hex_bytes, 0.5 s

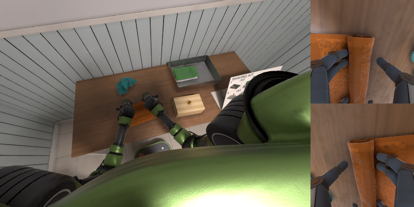R -66 842 413, -8 97 22, 34 23 -91, 60, tips 0 -39 145, 12 38 146, -12 38 146. L -211 842 357, -8 97 22, -34 -23 91, 60, tips 0 39 146, 12 -38 147, -12 -38 147. Base. Camera 875, 0 90 43, 100 0 0

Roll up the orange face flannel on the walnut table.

8077E28775928117E87BE80080080080080080080080080081481986AA6C7EF7E47BF800800800800800800800800800800800800
